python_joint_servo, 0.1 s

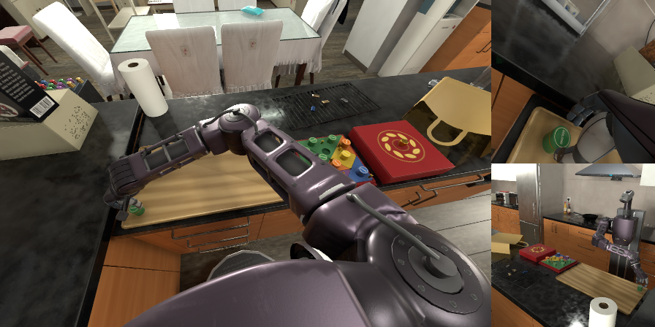R joints 81 -6 -102 87 58 -47 40, 401 249 56, 0 0 -100, 40 92 0, 40, tips 13 13 105, 20 65 106, 6 65 105, -8 34 55, -18 33 50. Torso joints 667. Base. Head -19 56. Camera 119 -23 546, 53 -18 -83, -32 -95 0
arm.servo_j([1.406, -0.107, -1.787, 1.523, 1.009, -0.828, 0.695])
arm.gripper.move(0.040)
arm.move_thumb(0.013, 0.013, 0.105)
arm.move_index(0.020, 0.065, 0.106)
arm.move_middle(0.006, 0.065, 0.105)
arm.move_ring(-0.008, 0.034, 0.055)
arm.move_little(-0.018, 0.033, 0.050)
torso.move(0.667)
base.move(0.000, 0.000, 0.000)
head.move(-0.325, 0.970)

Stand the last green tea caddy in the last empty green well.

arm.servo_j([1.347, -0.102, -1.770, 1.507, 0.966, -0.839, 0.670])
arm.gripper.move(0.032)
arm.move_thumb(0.013, 0.017, 0.105)
arm.move_index(0.020, 0.059, 0.106)
arm.move_middle(0.006, 0.060, 0.105)
arm.move_little(-0.018, 0.033, 0.049)
